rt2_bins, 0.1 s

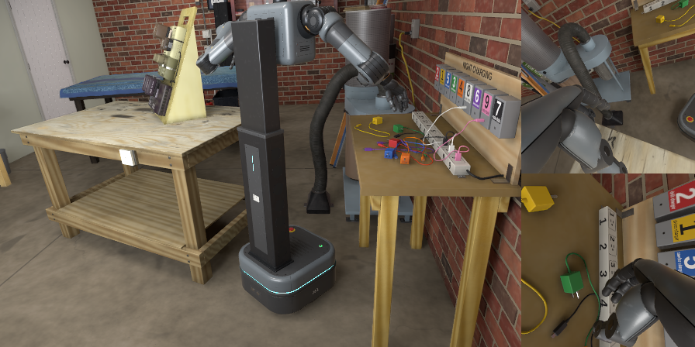R 442 -349 984, -21 -46 -86, 98 -12 -18, 38, tips 17 20 123, 26 75 125, 6 75 124, -13 40 67. L 181 521 1162, -21 -4 -98, -92 34 18, 71, tips 17 13 122, 29 -104 124, 6 -44 75, -13 -40 67. Base. Camera -1113 -1315 1438, 55 74 -39, 78 -62 -8

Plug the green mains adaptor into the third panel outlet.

0 133 129 127 112 125 115 138 128 128 128 128 128 128 128 128 128 128 128 128 128 128 128 128 128 128 68 128 128 128 128 128 128 128 128 128 128 128 128 128 128 128
